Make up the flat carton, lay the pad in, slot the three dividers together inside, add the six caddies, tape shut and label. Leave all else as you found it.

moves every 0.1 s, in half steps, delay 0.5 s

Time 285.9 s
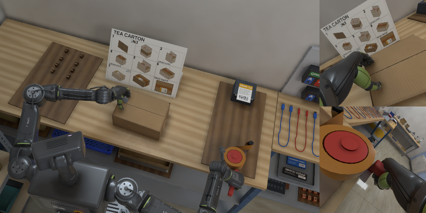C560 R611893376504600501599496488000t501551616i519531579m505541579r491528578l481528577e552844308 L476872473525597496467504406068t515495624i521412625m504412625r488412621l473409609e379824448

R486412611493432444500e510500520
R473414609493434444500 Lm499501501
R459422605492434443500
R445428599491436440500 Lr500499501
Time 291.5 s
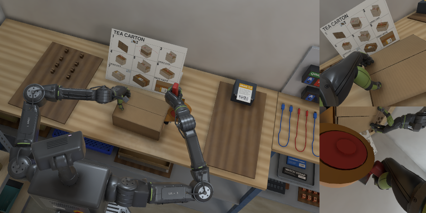C560 R540828467538506592409522536000t501551616i519531578m505541579r491528577l481528576e562853352 L476872473525597495468504405068t515495624i521412625m504412625r488411621l473409609e379824447

R465498516493500489500 Lt499497500
R466502514493500489500
R466506514494500488500
R466510514494500488500
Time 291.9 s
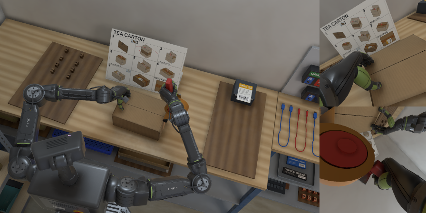C560 R534824469539506592412532535000t501551616i519531578m505541579r492528577l481528576e560853362 L476872473525597495468504405068t515495624i521412625m504412625r488411621l473409609e379824447

R465510516495502491500
R464510517496502492500 Lm499499501
R464508517498500493500
R461506518498500496500
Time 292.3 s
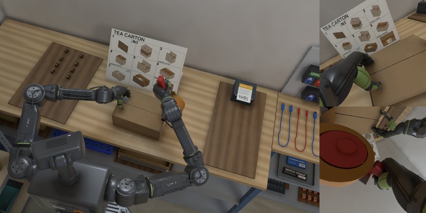C560 R528823472539506592415540534000t501551616i519531578m505541579r492528577l481528576e558852370 L476872473525597495468504405068t515495624i521412625m504412625r488411621l473409609e379824447

R464506517498500496500 Lt498497501
R470506515498500496500
R479504511
hold
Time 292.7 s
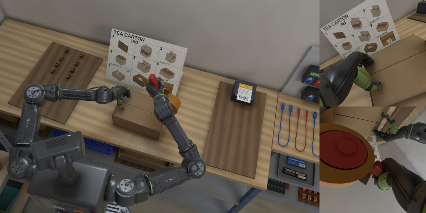C560 R521824474540506591419550532000t501551616i519531578m505541579r491528577l481528576e556852378 L476872473525597496468504405068t515495624i521412625m504412625r488411621l473409609e379824447

hold
hold
L499516502t498500500i500498500m498496501r500498501l500498499
L501498498t498501500m498495501
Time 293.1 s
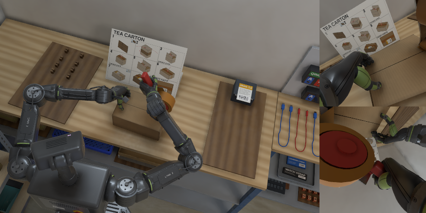C560 R513825477540506591422554531000t501551616i519531578m505541579r491528577l481528576e552851385 L476872473525597495467504406068t515495624i521412625m504412625r488411621l473409609e379824447

L509478479513504500500i500498500
L517462455525508497500t500503500
L530468427539512495500t501502500m501501499l500501501
R498502496503500500500 L537482407547516496500m502502499e544470486
L542492398549518495500t501501500l500501500e563472481
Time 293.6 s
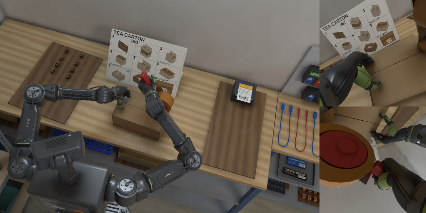C560 R512825477540506591422554531000t501551616i519531578m505541579r491528577l481528576e552851386 L476872473524597495467503406068t515494625i521411625m504411625r488410622l473409608e379824447

L539498401549516495500l500499500
L534512415544514496500
L527530430535512497500e572540493
L515552458520508498500e547582509
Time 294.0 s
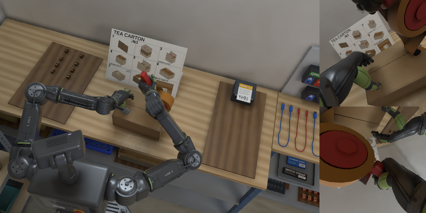C560 R512825478540506591422554531000t501551616i519531578m505541579r491528577l481528576e552850386 L481867462526595514461524411073t514496625i521410625m503408626r488409622l473408608e382819446

L504566485507502498500e520594516
L497560500e505584514
L497544500e497570510
L498532499e494556508
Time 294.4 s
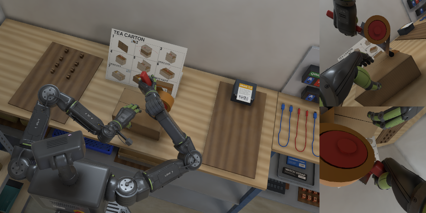C560 R512825478541506591422555531000t501551616i519531578m505541579r491528577l481528576e552851386 L490868443532585542453553429073t515497625i521410625m504409625r488409622l473407608e397815442

L497530498e496538505
L499526502m500505501e499520502
Li500506501m500508501r500502500e500512500
Li500508501m500510502
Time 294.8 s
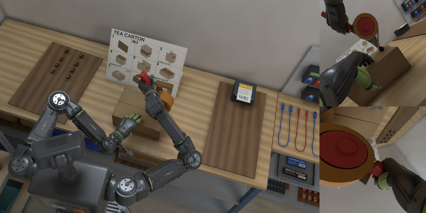C560 R512825478541506591422555531000t501551616i519531578m505541579r491528577l481528576e551850386 L491880440534582547453557433073t515497625i521409625m504408625r488409622l473407608e403833444

Li500509501m501511501
R499504504 Li500510501m501512501r500503500
R488506509500500500500 Li500510501m501513501
R472508513498498496500 Li500511501m501514501r500503499
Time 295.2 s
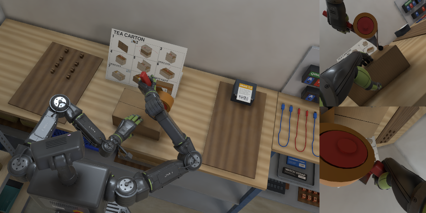C560 R512825477540506591422555531000t501551616i519531578m505541579r491528577l481528576e552850386 L491881440535580549454560435078t515497625i521404625m504403624r487407622l473407608e403840445

R457510519498498493500 Li501511501m501515501r500503500
R449512523499498492500 Li501512501m501516501r500503500
R444512522498498493500 Lm501516501
R444512522498498493500 L499524502491502508500i500512501m501517501
R443512524498498493500e470494538 Li500512501
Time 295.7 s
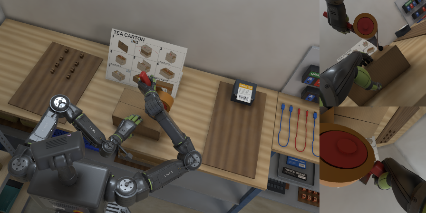C560 R512825477541506591422555531000t501551616i519531578m505541579r491528577l481528576e551851387 L491881440535579550455561435078t515497625i521405625m504404624r487408622l473407608e403841445

R443514524498500493500e468494538 Li500513501m501518500r500501500
R440514524499500492500e465494538
R439516526499500492500 Lm500519500r501500500
R437516525498500493500 Li500513501r500499500
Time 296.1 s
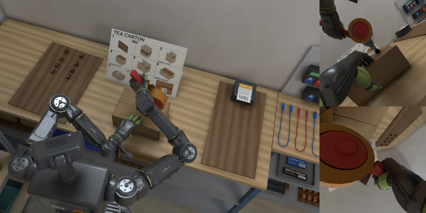C560 R501827481539505592426562528000t500551616i519531578m505541579r491528577l481528576e546849395 L491881440536579550455561435076t515497625i521407625m504405625r487410621l473407608e403841445

R437516525498500493500 Lm500520500
R437516525496500492500 Lm501520499
R437516525496498492500 Lm501521499r500499500
R437516525499498492500 Li500513500m501521498
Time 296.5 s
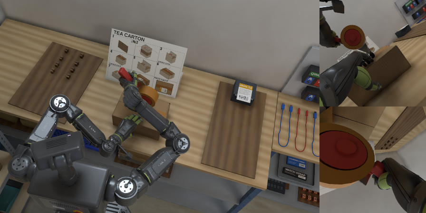C560 R489829486539505592432569526000t500551616i519531578m505541579r491528577l481528576e538846404 L491881440536579550455561435075t515497625i521408625m504406625r487410621l473407608e403841445

R439516523499500492500
R441516523498500493500 Li499513500m500522498
R441516523499500494500e454480520
R444516522499500494500e458468515
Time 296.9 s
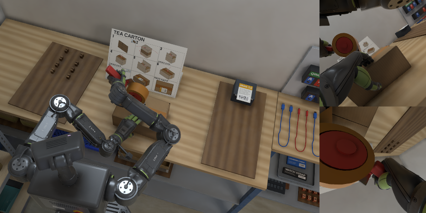C560 R475832491540505592439576523000t500551616i519531578m505541579r491528577l481528576e527844413 L491881440536579550455561435075t515497625i521409626m504407626r488410621l473407608e403841445

R446516521498500493500 Lm501522498
R447516519498500493500
R447516519499500494500 Lm501523498
R447516519499500494500
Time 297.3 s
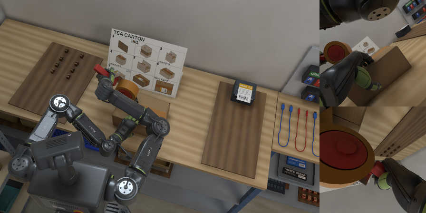C560 R464834495539504592445581520000t500551616i519531578m505541579r491528577l481528576e515841420 L491881440536579550455562435074t515497625i521409625m504407625r488409621l473407608e403841445

R448514520498498496500 Lm500523497
R452510519498498496500e452486506 Lm500524497
R458508515500500497500e458476502
R460502515501500498500e460472499
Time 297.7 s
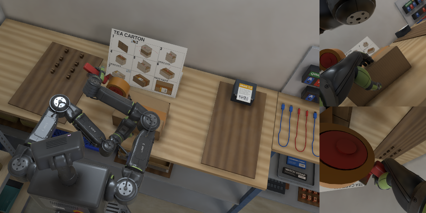C560 R452838500540503592453586518000t500551616i519531578m505541579r491528577l481528576e503836423 L491881440536579550455562436074t515497625i521409625m504407625r488409621l473407608e403841445

R465500513500500500500e462470496 Lm501524497
R471504511500500500500e468474495
R482508506500498497500e477480497 Li500512501
R501508498498498496500e502490497 Lm501525497
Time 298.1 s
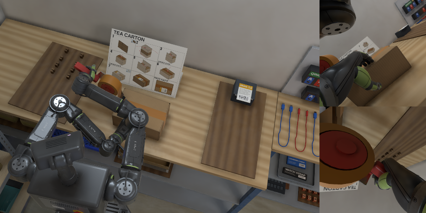C560 R440841504540503592460591514000t501551616i519531578m505541579r491528577l481528576e491833425 L491881440536579550454561436073t515497625i521410625m504408625r488409621l473407608e403840445

R520504490e517496501
R530498488e528496499 Li500511500m500525497
R530496488
R526494490 Lm500526497
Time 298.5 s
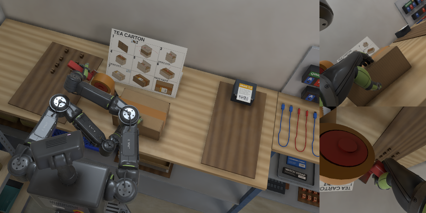C560 R432843507540502592462591514000t501551616i519531578m505542579r492527577l481528576e482827425 L491881441536579550454562436073t515497625i521410625m504408625r488409621l473407608e403840445

R525494491
Lm500526496
hold
R507498498
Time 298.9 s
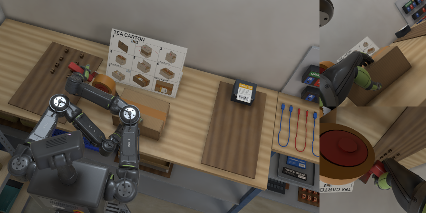C560 R433844507540502592463592514000t501551616i519531578m505542579r492527577l481528576e485826425 L491881441536579550454562436073t515497625i521410626m504408625r488409621l473407608e403840445

Li499510500m500527496
hold
R507504498496502489500
R507512498495502486500
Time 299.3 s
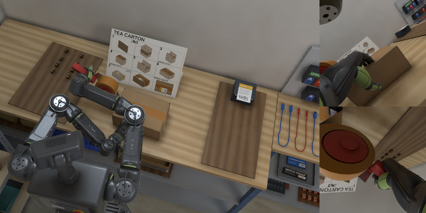C560 R437844505540502592462591515000t501551616i519531578m505542579r492527577l482527576e490826424 L491880441536579550454562436073t515497625i521410625m504408625r488409621l473407608e403840445

R507524498496502489500
R512530497497500495500
R518526494499500502500 Lm500528496
R525516491501500506500 Li500509501
R529500489501498508500
